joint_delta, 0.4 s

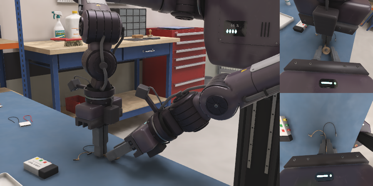R joints 101 40 -117 101 -70 4 54, 477 -195 863, 0 -1 -100, -99 -10 0, 3. L joints 85 20 -119 99 -4 -9 -96, 464 -156 866, 24 -78 -58, -96 -29 0, 29. Torso joints 711. Camera 944 315 1183, -74 -62 -25, -64 77 0

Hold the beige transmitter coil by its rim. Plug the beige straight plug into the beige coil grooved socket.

R498498503500502502502497 L498498501497503501499471
